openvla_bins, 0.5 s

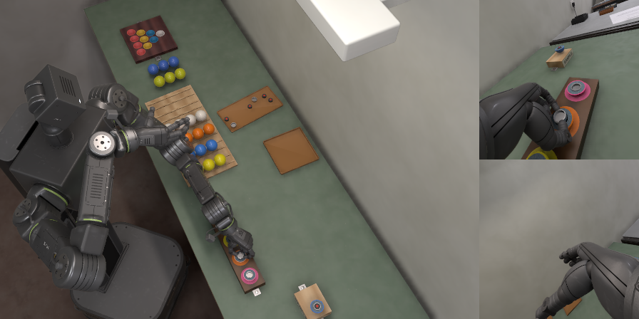R -183 -115 1422, 36 -62 70, 93 33 -19, 81, tips 13 -10 103, 18 89 104, 3 90 105, -11 90 102, -24 88 86. L 4 321 1794, -6 76 65, -97 -21 16, 9, tips 15 -23 90, 15 -53 92, 5 -37 57, -8 -34 51, -18 -34 46. Base. Camera 1729, -3 -52 -85

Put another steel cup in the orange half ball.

128 128 128 128 128 128 255 128 128 128 128 128 128 128 128 128 128 128 128 128 128 128 127 128 128 128 128 128 36 128 130 129 127 124 129 128 128 128 128 128 128 128 128 128 128 128 128
